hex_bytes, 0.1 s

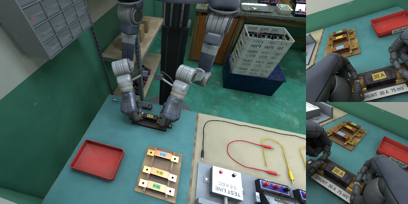R -63 596 416, 37 93 -4, -11 0 -99, 0, tips 18 35 105, 19 56 108, 7 43 69, -10 40 61, -21 40 56. L 31 595 390, -37 93 5, 12 -1 99, 0, tips 18 -36 106, 19 -57 108, 7 -43 69, -10 -40 61, -21 -39 56. Base. Camera 633, 0 77 64, 100 0 0

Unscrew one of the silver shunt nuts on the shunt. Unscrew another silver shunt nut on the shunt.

8008008008BA80663AFFF8008008008008008008008008008008008007FE7FD7F47FF7FF7F88B9803630FFF8008008008008008008017FF7E88017FA7F1800800800800800800
